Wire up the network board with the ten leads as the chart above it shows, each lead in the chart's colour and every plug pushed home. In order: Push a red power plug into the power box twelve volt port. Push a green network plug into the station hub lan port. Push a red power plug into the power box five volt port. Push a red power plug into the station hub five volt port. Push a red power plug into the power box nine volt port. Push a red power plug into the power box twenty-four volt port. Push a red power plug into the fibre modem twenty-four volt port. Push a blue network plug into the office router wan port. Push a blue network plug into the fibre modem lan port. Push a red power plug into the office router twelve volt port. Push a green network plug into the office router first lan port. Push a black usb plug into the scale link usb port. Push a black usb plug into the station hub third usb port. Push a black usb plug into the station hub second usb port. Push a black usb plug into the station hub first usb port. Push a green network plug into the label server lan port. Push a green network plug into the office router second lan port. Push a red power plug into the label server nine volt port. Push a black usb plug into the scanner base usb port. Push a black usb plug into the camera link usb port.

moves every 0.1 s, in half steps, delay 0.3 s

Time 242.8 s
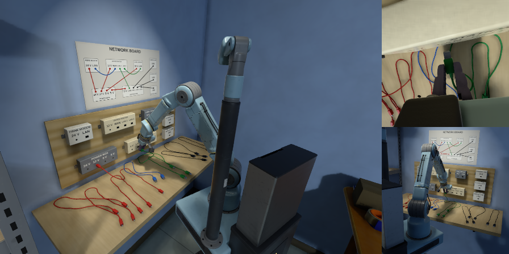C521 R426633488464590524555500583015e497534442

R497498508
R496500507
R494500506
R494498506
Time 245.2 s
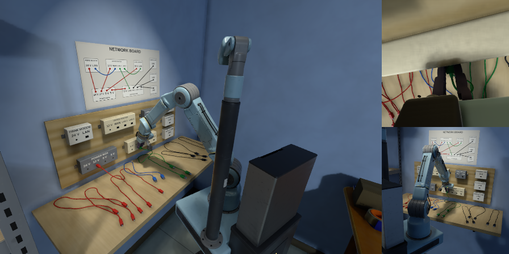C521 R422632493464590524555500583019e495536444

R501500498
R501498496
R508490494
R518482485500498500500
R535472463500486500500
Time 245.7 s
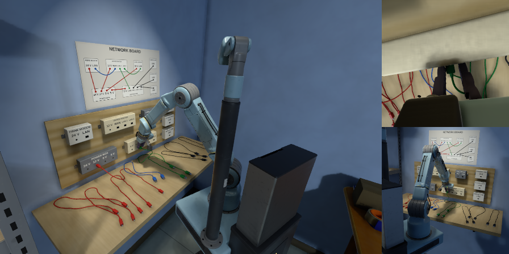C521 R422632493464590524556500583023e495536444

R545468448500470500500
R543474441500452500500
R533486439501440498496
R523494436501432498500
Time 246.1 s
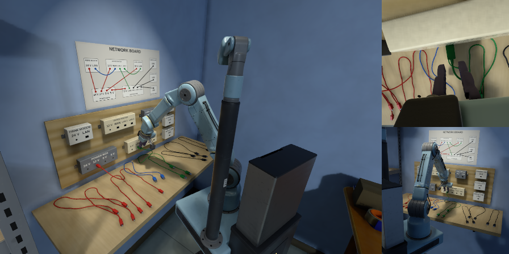C521 R429627486461590520546500589023e504530442

R519498430498426499500
R516500427498426499500
R513502424500426500500
R506506424500426500500
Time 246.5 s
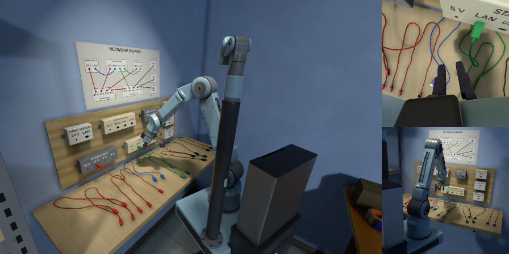C521 R435625471457590500498499600019e516526449

R503508427498426499500
R501510427498426499500
R501510427498426499500
R498512430498428499500
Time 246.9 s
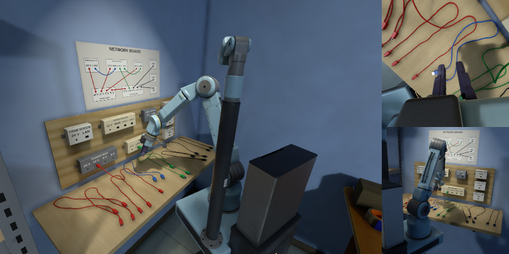C521 R437626455464591477445499583019e518528455

R496514431498428499500
R494516430500426500500
R494518430500428500500
R492520434498428499500
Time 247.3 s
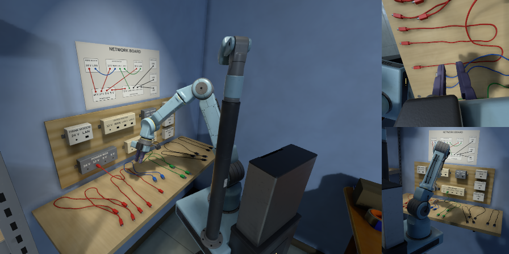C521 R437628439482591461409500541019e512533461

R491522438498428499500
R489524439500430500500e431540492
R489526439500428500500e428544482
R487530443500428500500
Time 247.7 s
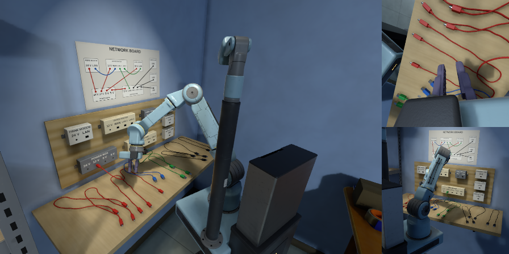C521 R435633425506590458401500487019e499541464

R487534451500430500500
R487540456500434500500
R488542466500446500500
R492540478500462500500
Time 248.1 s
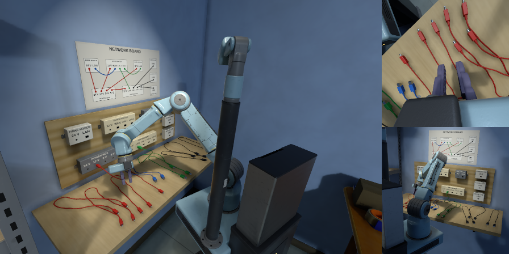C521 R433639412527591467423500436019e483552460

R496536488500476500500
R498524493500488500500
R499514497499496502500
hold
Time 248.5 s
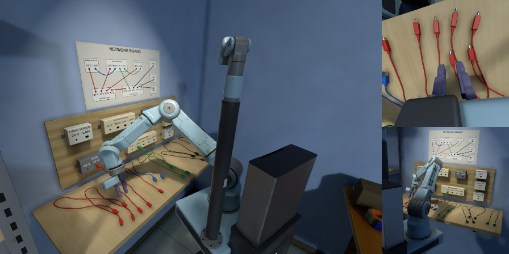C521 R431648407536590477446500416019e473561456

R501500503500500500500
hold
hold
R499506497
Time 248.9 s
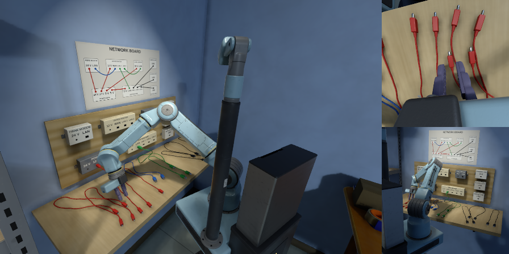C521 R431650406536591478448500414019e472562455

R499512497
R498524499
R500532500500502500500
R500532500
R500526500
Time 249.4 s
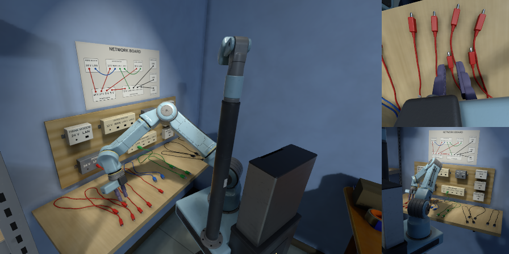C521 R431653406536591478448500414019e471563455

R500518500
R500508500500500500481
R500502500
hold
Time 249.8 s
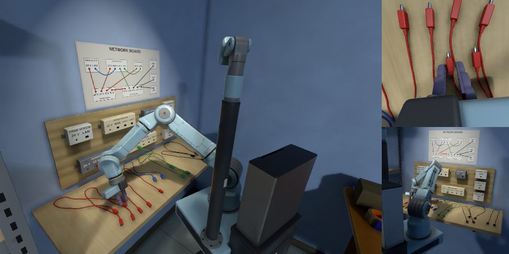C521 R431658406536591478447500415019e469567456

hold
hold
hold
hold
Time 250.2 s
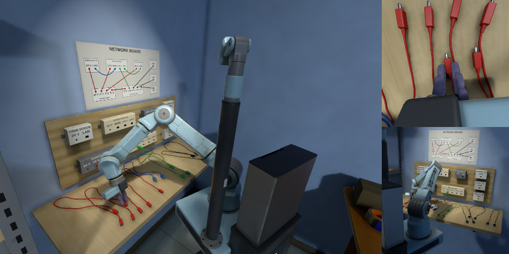C521 R431659406536591478447500415011e469567456

hold
R500492500500502500500
R500480500500510500500
R500462500500532500500
R499452504500552500500
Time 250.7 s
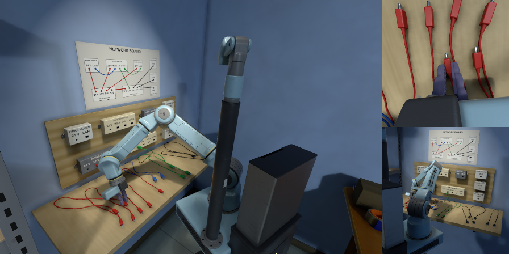C521 R431658406536591477447500415010e469566456

R497448508500568500500
R496452511500578500500
R496456518500580500500
R494458523500580500500
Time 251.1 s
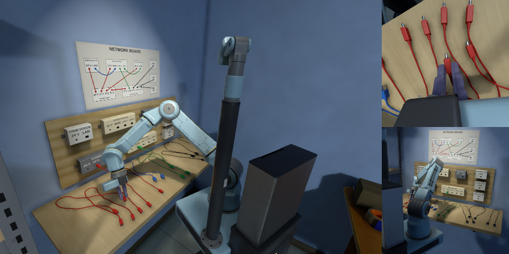C521 R430648407525591466420500440010e477558459

R492462529500582500500
R491466535500582500500
R487472540500582500500
R483478545500580500500
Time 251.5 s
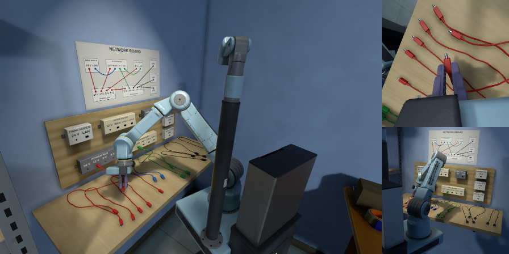C521 R429639412501591458400500498010e490545460

R478482547500580500500
R475486549500582500500
R473490548502582501500
R473494548502580501500
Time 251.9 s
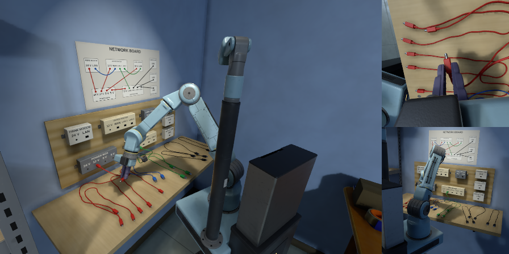C521 R425634422476590465418501557010e500536454

R472496546502576501500
R474498540500570500500
R473498537500568500500
R473500535502564501500
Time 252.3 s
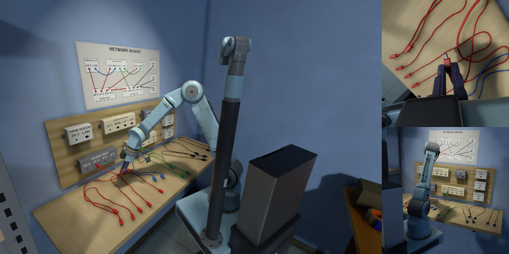C521 R419632432460590485466500594010e501531442

R472502533502562501500e469510416
R469504536501564498500
R465504537501564498500
R460504537502554501500
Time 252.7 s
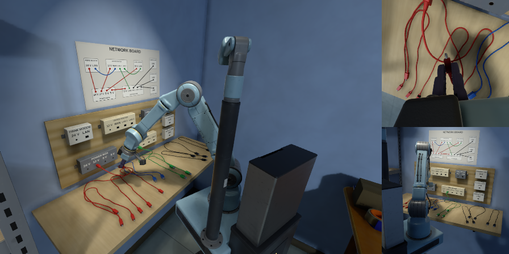C521 R414632441457590506515501599010e497532426

R459504535502538501500
R465506528501520498500
R472506522501508498500
R483502513
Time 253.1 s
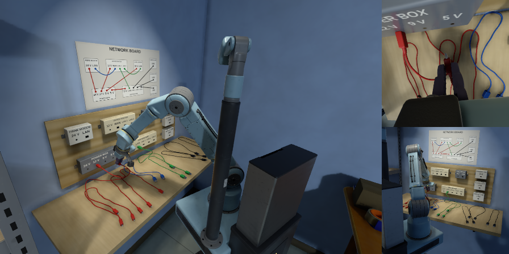C521 R405633449463590522552501585010e487539414

R492502506
hold
hold
hold
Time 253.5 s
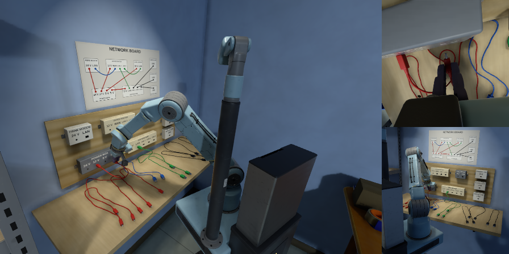C521 R401633452464590524556500583010e483542414

hold
R501498503498500499500
R502496507
R503494509497500501500
R503496509496500501500
R501496509
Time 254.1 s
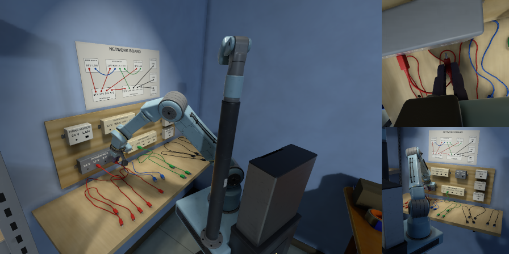C521 R401633452464590523555500583010e483542415

R497498509496500499500
R496498507
R493500508
R492500506
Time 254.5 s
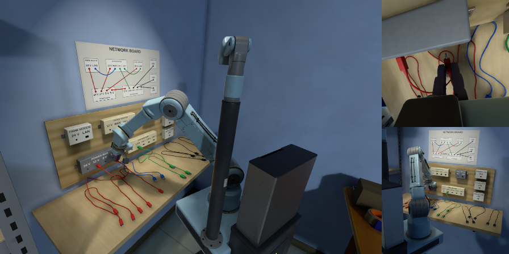C521 R401632454464591521555502583010e484541418

R492500506
R494500506
R492500506
R489500507
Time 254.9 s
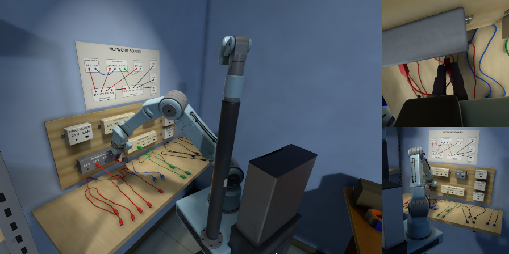C521 R400632456465591520555503583010e483542419

R487500508
R486500510
R484500511
R483500513
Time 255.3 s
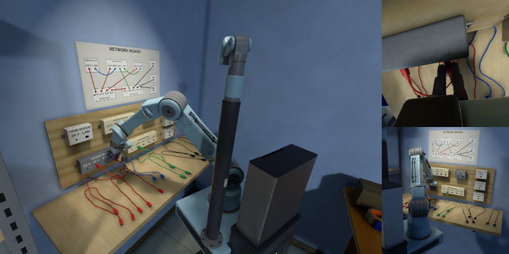C521 R399632456465592520556503583010e482543420

R484500511
R489500507
R494500504
R497500501
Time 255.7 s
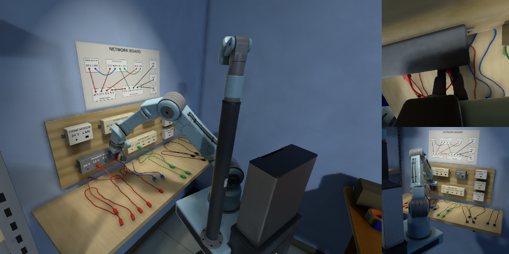C521 R398632457466592519556503583010e481544421

R500500500
R502500501
hold
hold
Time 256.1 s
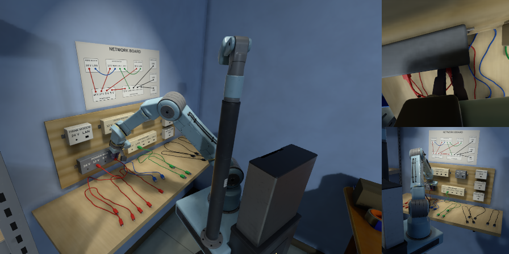C521 R398632457465592520556503583010e481543420

R500500500500500500510
R500500500500500500508
hold
hold
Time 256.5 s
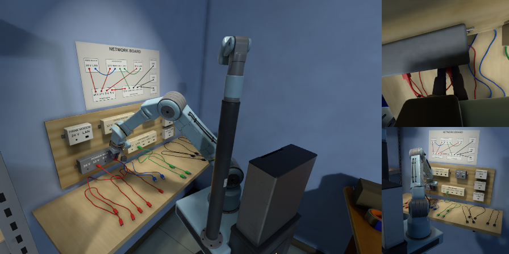C521 R398632457464591520555503583011e481543421

hold
R501498498
R504494495
R509488491
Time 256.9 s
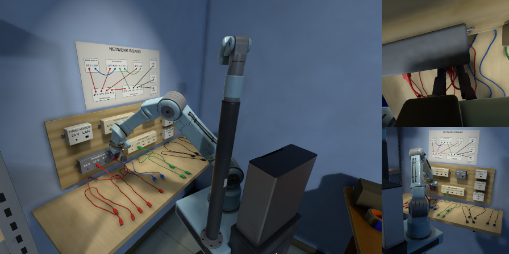C521 R398632457464591520555503583019e481543420

R524478478500492500500
R544468462502476501500
R553470448502456501500
R551480443500436500500
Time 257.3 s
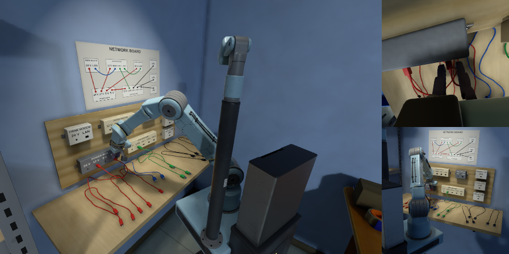C521 R400629455464591519553503584019e485540419

R544490445500424500500
R540494442500418500500
R535498438500418500500
R531502439500416500500
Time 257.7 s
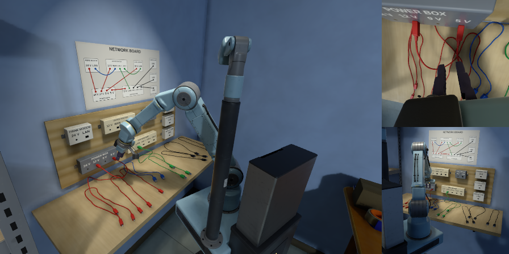C521 R411625443459591503512502599019e498531428

R525506439500416500500
R523510438500416500500e491512539
R519514437499416502500e482518536
R517516436497416501500e472526535
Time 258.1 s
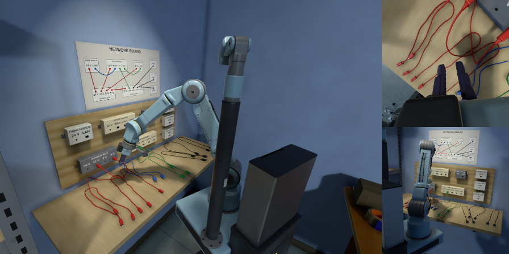C521 R419625429465591479451501587019e503530439

R514520439498416499500
R512522439498416499500
R511526442500416500500
R509530448499418502500
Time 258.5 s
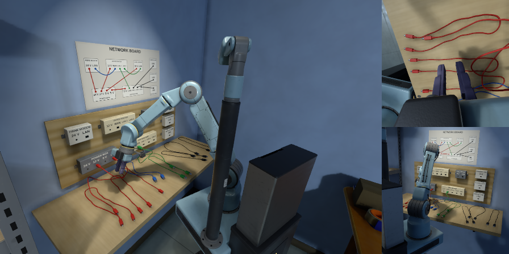C521 R423628415484591462408501540019e497535446

R506536449497418501500
R505540453498418499500
R504544463500424500500
R501546471500432500500e446550480
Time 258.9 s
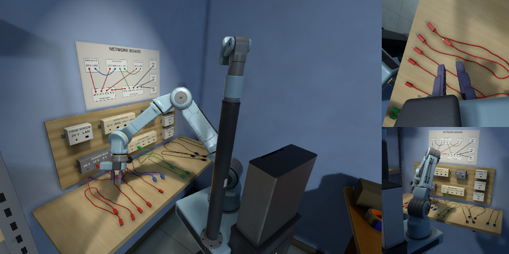C521 R425635403510591459403500477019e485545449

R500544481498446499500
R500542487498462499500
R499532496499480502500
R501518498500492500500
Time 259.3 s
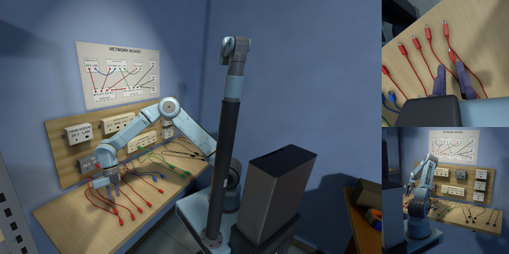C521 R425645397529591469427501432019e473556446

R502508501500498500500
hold
R500500500
hold
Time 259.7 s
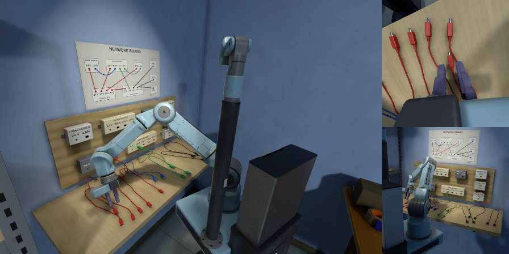C521 R425650396532590472434500425019e470560445

hold
R500504500
R498512499
R498524499
R498532499
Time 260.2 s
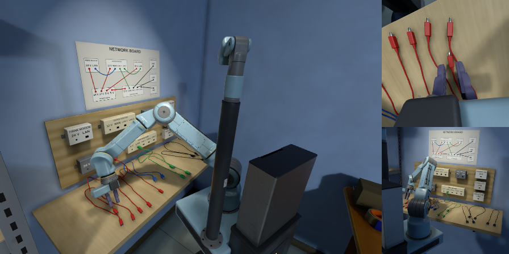C521 R425650396532591472434500425019e470560445

R500534500
R500526500
R500518500
R500508500500500500481
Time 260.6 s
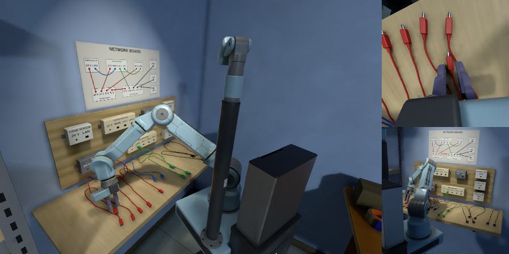C521 R425656396532591472434500425019e467564445

R500502500
hold
hold
hold
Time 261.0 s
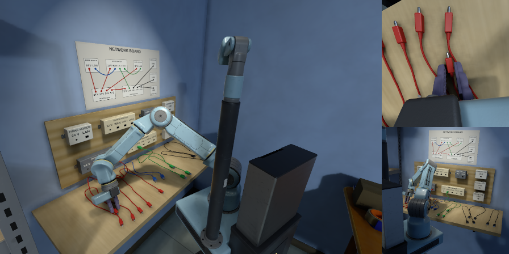C521 R425659396532591472434500425012e466565445

hold
hold
hold
R500490500500502500500
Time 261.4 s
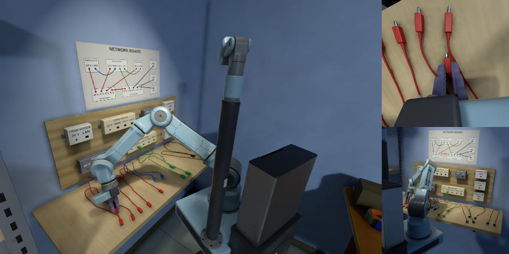C521 R425659396532591472434500425010e466565445

R501478503500508500500
R505460510500526500500
R507448517500544500500
R511442529500560500500
R515450539500566500500
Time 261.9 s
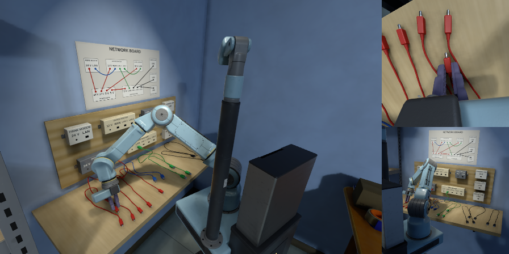C521 R425654397529591469427500432010e469561447

R515458549500570500500
R514464553498570499500
R515470558498572499500
R515474564500572500500e568448497
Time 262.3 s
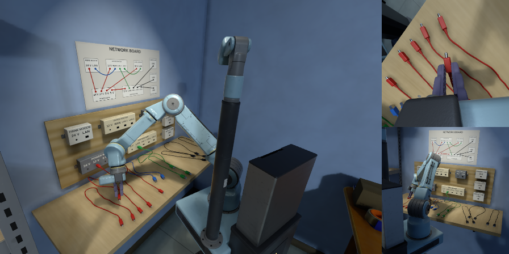C521 R428643405511591459403500474010e483547452

R514478566500570500500
R512480565500570500500
R509484566500570500500
R508486570502570501500
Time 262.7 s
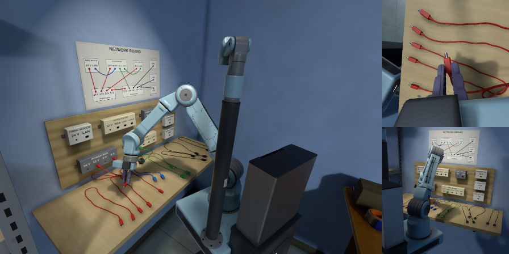C521 R431637419488590459404500529010e498537453

R506490571500568500500
R504492571500570500500
R501494572500570500500
R499494573502570501500
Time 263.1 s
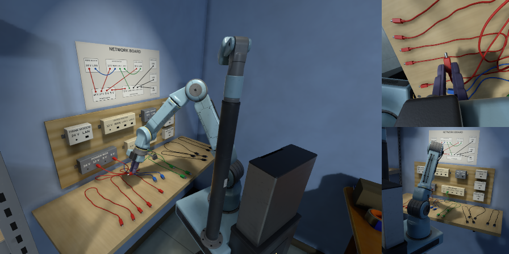C521 R433633434468590471433500574010e508530450

R496496575501570498500
R492496573500570500500
R487498571502568501500
R484502568502566501500
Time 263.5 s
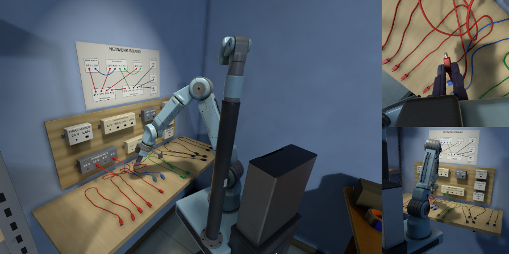C521 R433632451458590491481501598010e511527444

R477504562500560500500
R471504562501558498500
R465504556501548498500
R461504548502532501500
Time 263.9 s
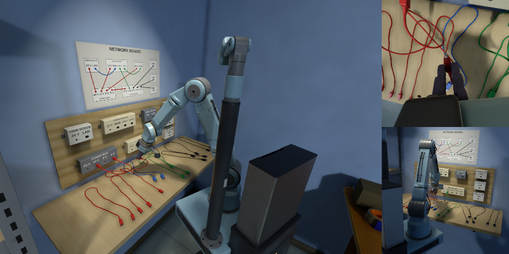C521 R429632466458590513531501595010e504529435

R466506539502516501500e456526487
R472504527500508500500e468520496
R481502513e483512501
R491502508e492506504
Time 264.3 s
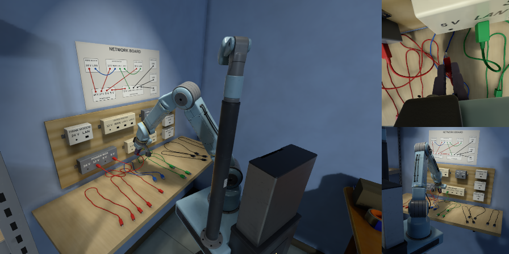C521 R422633477463590524554500584010e493535429

Re497502501
hold
hold
R499498502
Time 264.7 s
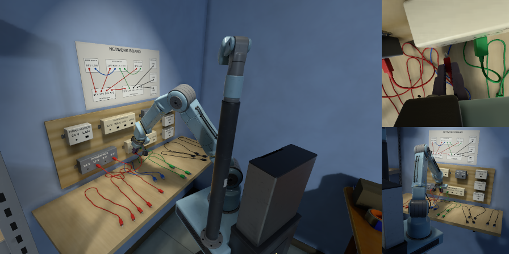C521 R419634479463590524556500583010e490536429

R503496505498500499500
R504496508496500501500
R502496507496500501500
R502496507496500501500
R499496508496498501500
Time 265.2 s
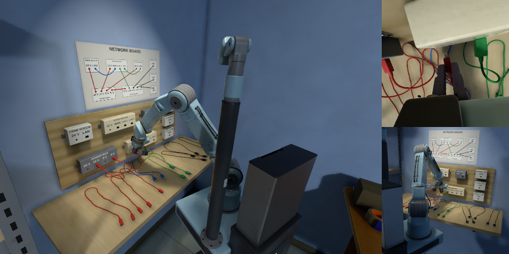C521 R419633479463590523555501583010e491536431

R499496510
R495498509498500499500
R494500506
R492500506
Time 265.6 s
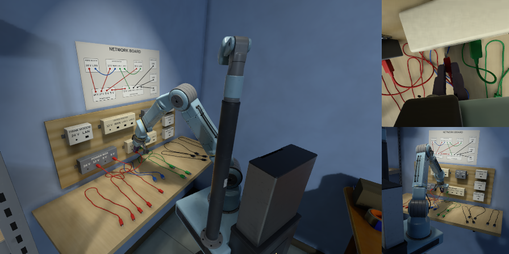C521 R420632481463591520555504583010e492536434

R492498506
R492500506
R491500508
R489500509
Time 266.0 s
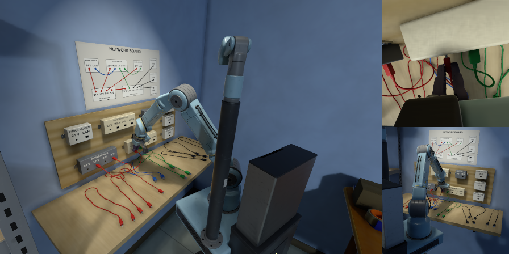C521 R418632483463591519555504583010e490537434

R486500510
R486500510
R484500511
R481500513
